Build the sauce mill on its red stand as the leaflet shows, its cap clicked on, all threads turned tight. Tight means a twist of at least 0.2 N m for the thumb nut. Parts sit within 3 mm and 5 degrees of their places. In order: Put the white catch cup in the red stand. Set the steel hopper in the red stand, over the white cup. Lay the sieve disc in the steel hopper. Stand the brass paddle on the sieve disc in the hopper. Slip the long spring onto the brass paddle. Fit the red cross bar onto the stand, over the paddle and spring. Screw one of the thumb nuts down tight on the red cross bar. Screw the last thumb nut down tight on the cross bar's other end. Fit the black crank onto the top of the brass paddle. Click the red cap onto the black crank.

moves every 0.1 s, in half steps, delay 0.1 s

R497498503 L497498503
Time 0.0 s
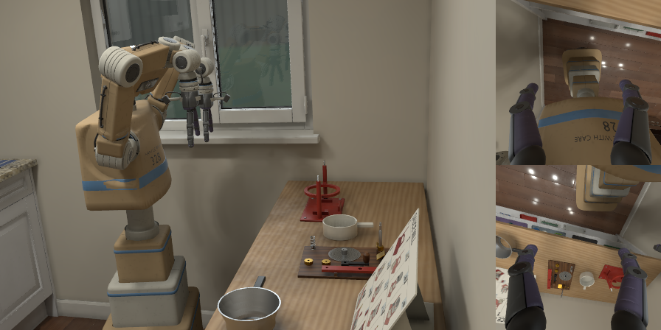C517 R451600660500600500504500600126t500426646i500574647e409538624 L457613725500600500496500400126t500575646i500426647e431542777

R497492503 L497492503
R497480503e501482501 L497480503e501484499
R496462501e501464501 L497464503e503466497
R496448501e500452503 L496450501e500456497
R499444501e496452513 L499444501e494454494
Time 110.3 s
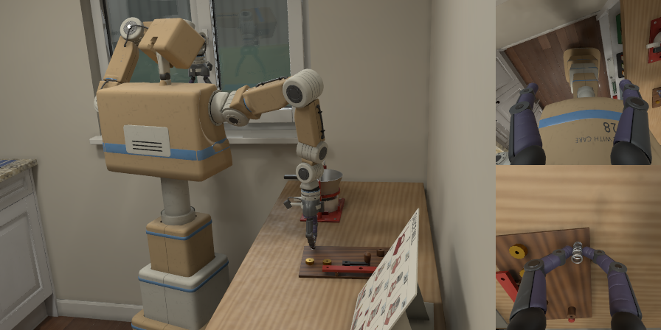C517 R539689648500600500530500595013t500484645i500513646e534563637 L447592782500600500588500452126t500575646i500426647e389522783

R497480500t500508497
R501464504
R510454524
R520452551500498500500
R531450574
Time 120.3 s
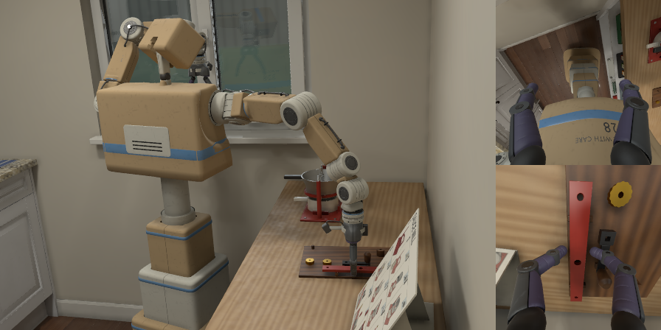C517 R564691603500600500519500598036t500474646i500526646e532578631 L447592782500600500588500452126t500575646i500426647e389522783

R497496500
Rt500505500i500496500
hold
Rt500505500
Rt500505500i500496500
Rt500505500i500496500
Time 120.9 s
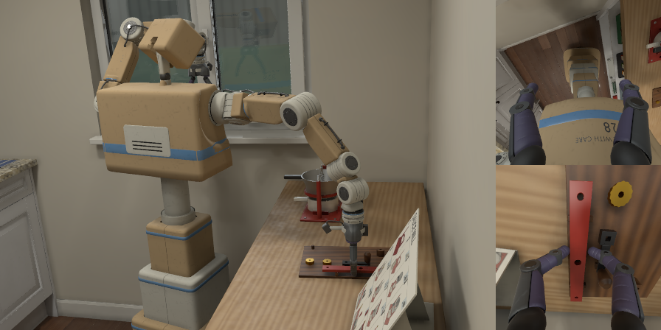C517 R564691603500600500519500598028t500478646i500523646e531579631 L447592782500600500588500452126t500575646i500426647e389522783

Rt500505500
Rt500503499i500496499
Rt500511495i500484494
Rt500518492i500472488
Rt500520490i500469485
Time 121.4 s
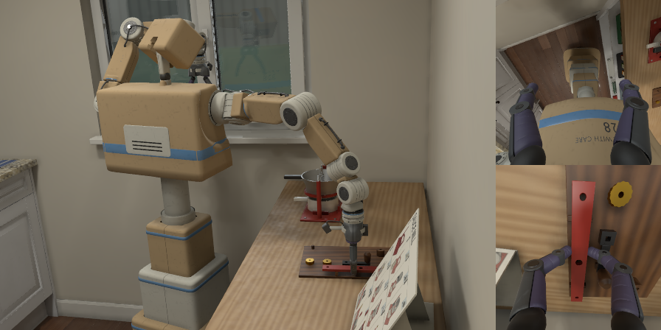C517 R564691603500600500519500598021t500483646i500520646e531579631 L447592782500600500588500452126t500575646i500426647e389522783

R497492500t500520491
R497478500i500470486
R497460503
R496438513500496500500
R496426533500488500500
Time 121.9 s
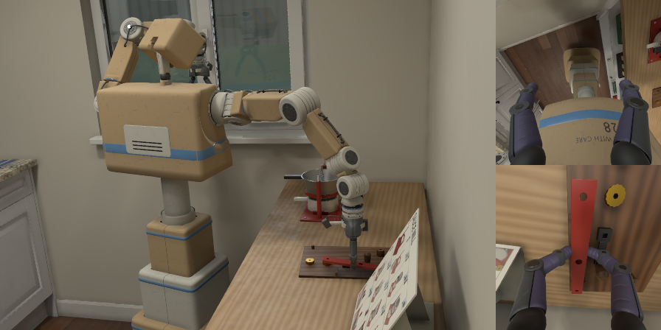C517 R564686604500600500518500598020t500483645i500520646e531575631 L447592782500600500588500452126t500575646i500426647e389522783

R497434568500478500500
R498448600501466499500
R497460616501462499500
R497462622501460499500
R497462622501458501500
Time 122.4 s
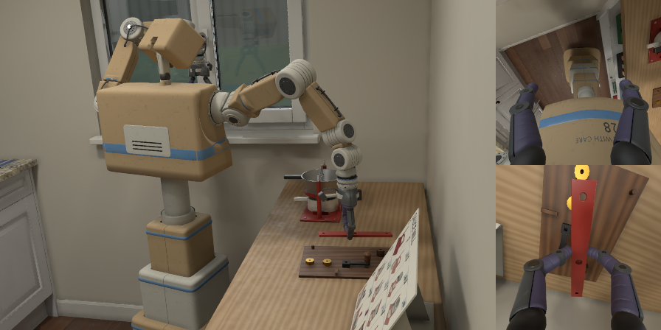C517 R563671627500600499492501600020t500483645i500520646e529556636 L447592782500600500588500452126t500575646i500426647e389522783

R497462619501460501500
R497462622503460500500
R497462619503460500500
R497462619503460500500
R497462622503460500500
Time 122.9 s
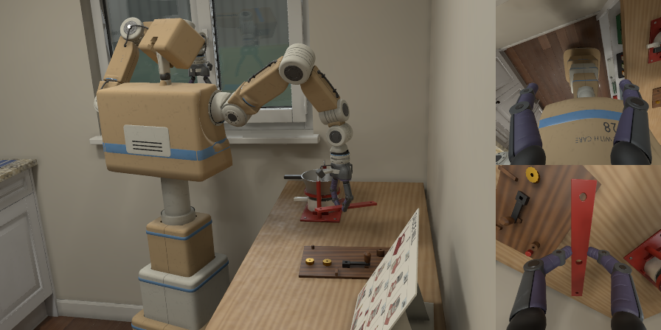C517 R563663655500600499460501591020t500483645i500520646e531547645 L447592782500600500588500452126t500575646i500426647e389522783

R495462620500460500500
R497462619500460500500
R498462623503460500500
R498462623503460500500
R497460624503458500500
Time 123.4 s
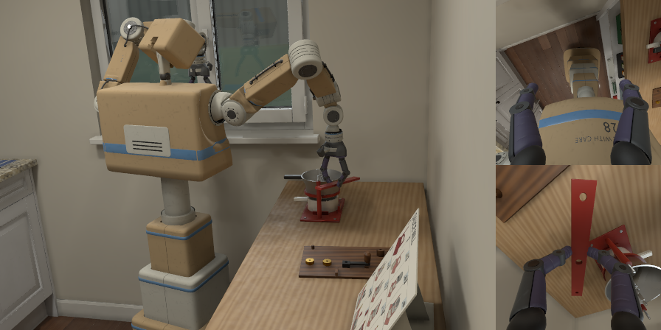C517 R563653690500600499427500568020t500483645i500520646e538545655 L447592782500600500588500452126t500575646i500426647e389522783

R497460622501460499500
R498460620501460499500e519484591
R497462616503460500500e507476598
R494468610503462500500
R494480590503470500500
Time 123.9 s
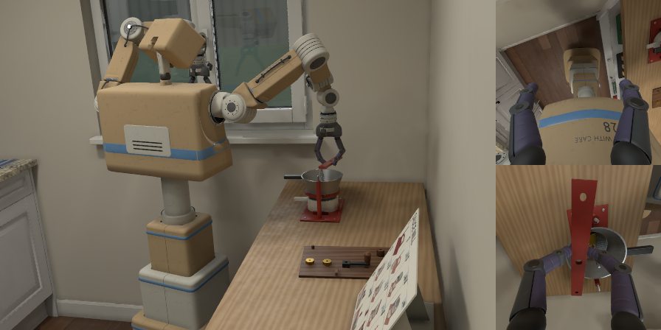C517 R563644721500600499407501537020t500483645i500520646e545543677 L447592783500600500588500452126t500575646i500426647e389522783

R496502561503480500500
R497520531503488500500
R499516510
hold
R497496500
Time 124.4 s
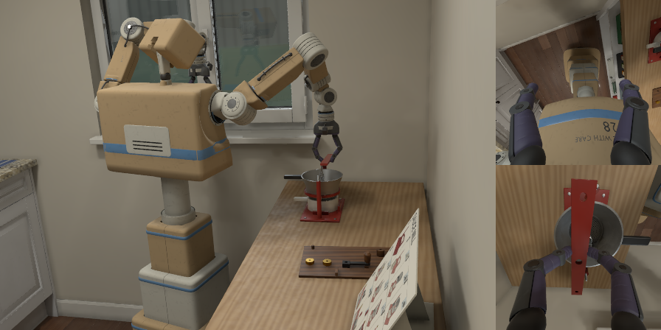C517 R563647733500600499403500524020t500483645i500520646e545543690 L447592782500600500588500452126t500575646i500426647e389522783

hold
R496496499
R489498491506500500500
R477502486510500499500
R469506483513500499500
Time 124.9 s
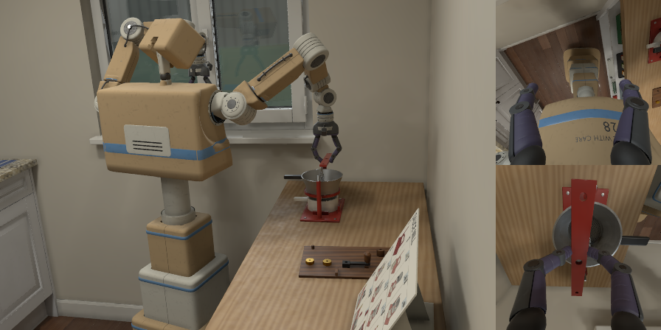C517 R562647732500600502403500524020t500483645i500520646e546543688 L447593783500600500588500452126t500575646i500426647e389522783

R468510484513500499500
R476518490
R490522496503500500500
R496516499
R497508500
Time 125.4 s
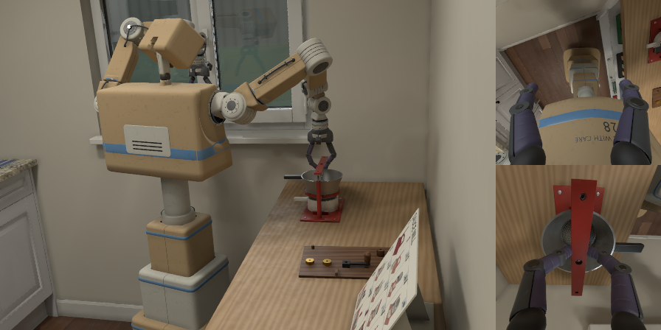C517 R557652730501600509403498524020t500483645i500520646e548546681 L447592783500600500588500452126t500575646i500426647e389522783

R496502499
R496500499
R496500499
R496500501
hold
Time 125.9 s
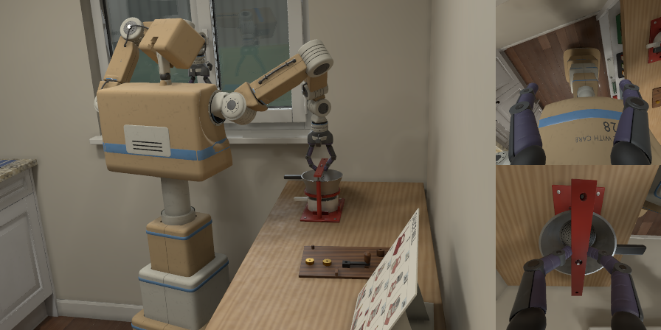C517 R557654730501600509403498524020t500483645i500520646e548548681 L447592782500600500588500452126t500575646i500426647e389522783

hold
hold
R497506497501500496500
R497516497503500494500
R496518499503500494500
R496514499503500494500
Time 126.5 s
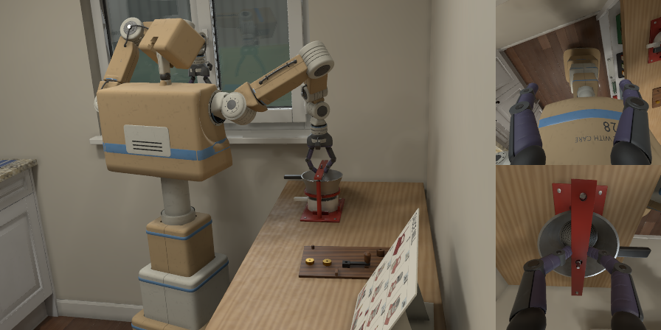C517 R557656730503599510403500524020t500483645i500520646e549549681 L447592782500600500588500452126t500575646i500426647e389522783

R496506499501500496500
hold
hold
hold
Rt500510496i500484494
Rt500501500i500499500
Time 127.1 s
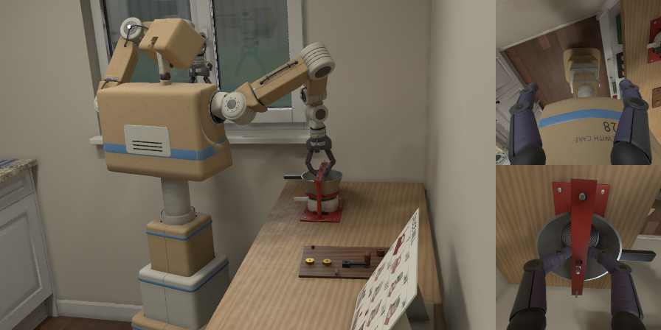C517 R557658730505599511403502524020t500483645i500520646e550550682 L447592783500600500588500452126t500575646i500426647e389522783

Rt500498500i500502500
R497498500t500496500i500504500
Rt500496500i500504500
Rt500497500
Rt500496500i500501500
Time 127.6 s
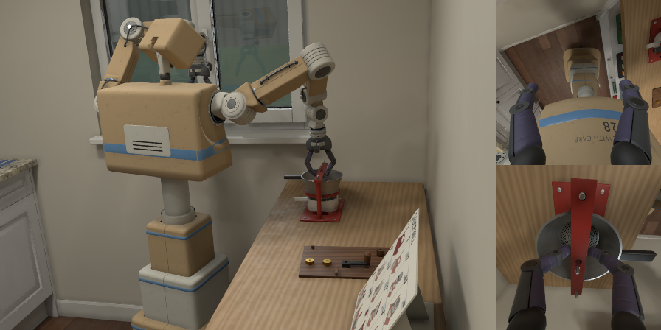C517 R557658730505599511403502524029t500478646i500524646e550550682 L447592782500600500588500452126t500575646i500426647e389522783

Ri500501500
R497486497t500497500
R497466497
R496450484t500498500i500502500
R494440463499502501500
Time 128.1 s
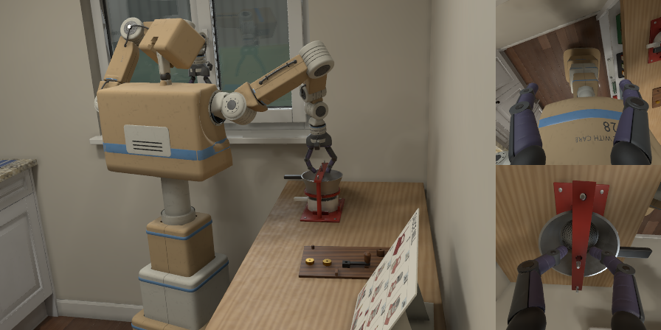C517 R557654730505599511403502524034t500474646i500525646e549549681 L447592783500600500588500452126t500575646i500426647e389522783

R493450428499506501500e471478425
R491478394496510501500
R488504374496510501500
R484524373494510503500
R481536375494510503500e458498435
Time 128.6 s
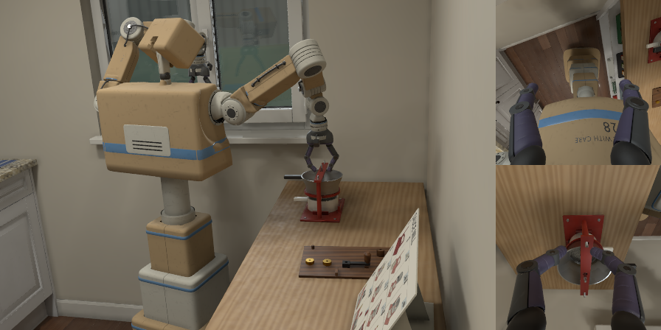C517 R555648706504599510405501530037t500473646i500527646e540545659 L447592782500600500588500452126t500575646i500426647e389522783

R479544380494510503500e461496449
R478550381496510501500e463502455
R476552380496510501500e469508457
R472552375496512501500e472510463
R469550378494512503500e478512466
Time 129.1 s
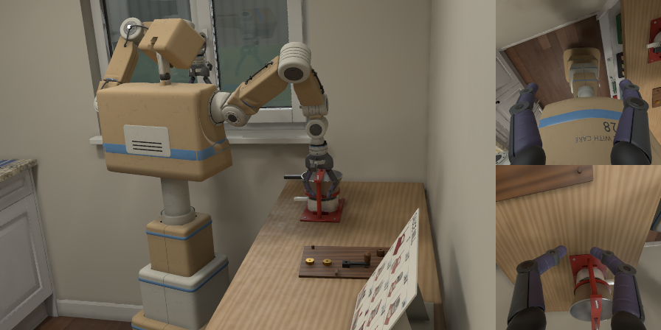C517 R550661675503600506408500539037t500473646i500527646e530546644 L447592782500600500588500452126t500575646i500426647e389522783

R465552380494510503500
R464552384496510501500
R461552384496510501500
R459550385494510503500
R459548391494510503500
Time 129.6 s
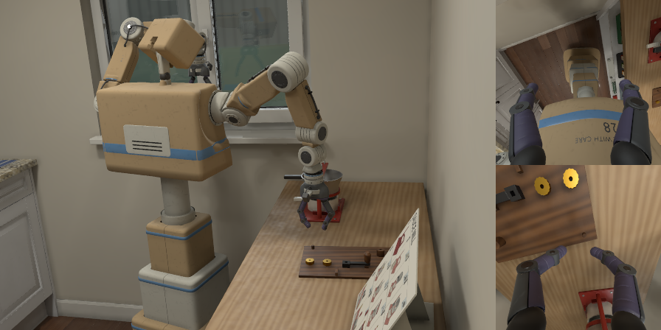C517 R541676644501600503412500547037t500473646i500527646e524551635 L447592782500600500588500452126t500575646i500426647e389522783

R461542401496510501500
R468534422497508500500e487534476
R476528445497506500500e492532480
R485518467
R492506486
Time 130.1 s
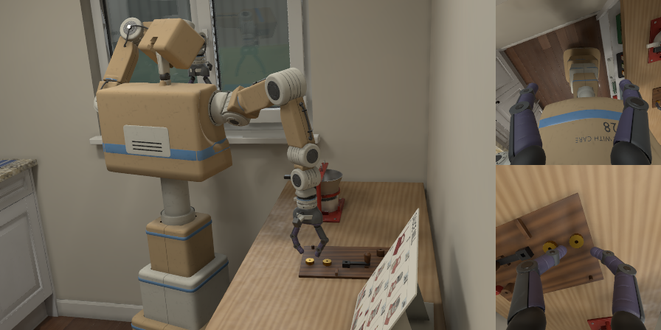C517 R533686623501600501415500553037t500473646i500527646e522560629 L447592782500600500588500452126t500575646i500426647e389522783

hold
R497496500
hold
R500502500
R501510501499500501500
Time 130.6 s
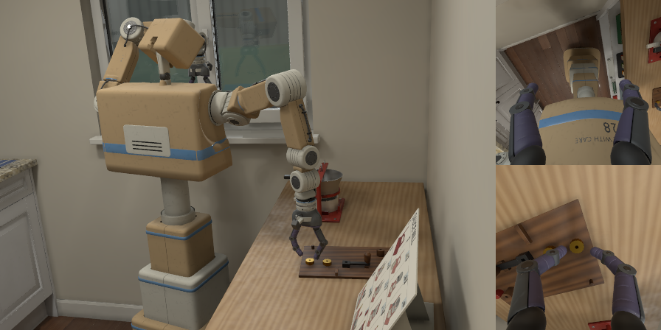C517 R533687622500600500416500554037t500473646i500527646e522561628 L447592782500600500588500452126t500575646i500426647e389522783

R501518501
R500520500
R500514500
R499506501
hold
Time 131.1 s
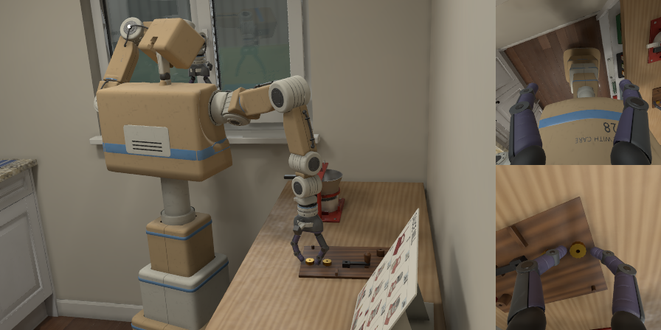C517 R534691622500600500416500554037t500473646i500527646e524565628 L447592782500600500588500452126t500575646i500426647e389522783

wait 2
Rt500504500i500496500
hold
Rt500504500i500496500
Rt500504500i500496500
Rt500504500i500496500
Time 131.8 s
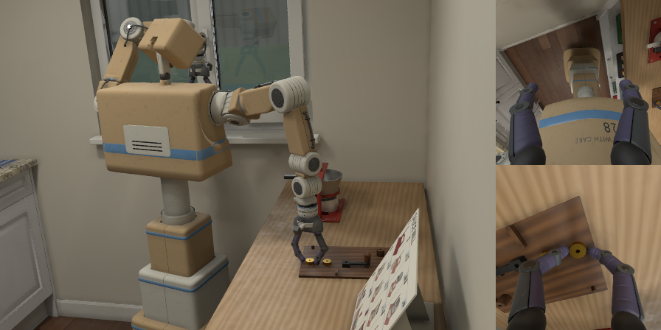C517 R534692623500600500416500554030t500477646i500523646e524566628 L447592782500600500588500452126t500575646i500426647e389522783

Rt500504500i500496500
Rt500504500i500496500
Rt500504500i500496500
Rt500504499i500494498
Rt500512495i500482493
Rt500519491i500471486
